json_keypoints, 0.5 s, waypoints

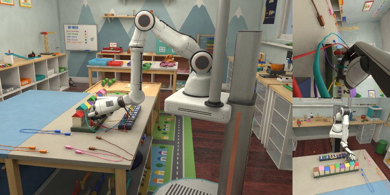R 608 223 809, 77 -15 -62, 39 89 26, 0, tips 23 51 154, 26 80 157, 9 64 89, -15 61 79, -31 59 72. Base. Camera -274 1303 1338, 43 -86 -28, -89 -45 2
{"arm": {"points": [516.3, 241.7, 884.0, 604.4, 214.5, 806.5, 612.1, 232.2, 811.7], "thumb": [23.1, 51.4, 154.2], "index": [26.3, 80.1, 156.7], "middle": [9.2, 63.7, 89.2], "ring": [-14.8, 61.5, 79.3], "little": [-31.4, 59.3, 72.2]}, "base": [0.0, 0.0, 0.000]}

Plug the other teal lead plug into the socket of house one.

{"arm": {"points": [514.7, 240.9, 878.1, 602.6, 213.6, 800.6, 610.3, 231.3, 805.6], "thumb": [26.1, 62.5, 149.2], "index": [28.3, 68.1, 150.8], "middle": [9.2, 63.7, 89.3], "ring": [-14.3, 61.1, 79.4], "little": [-29.8, 58.2, 73.2]}, "base": [-0.1, 0.3, 0.000]}
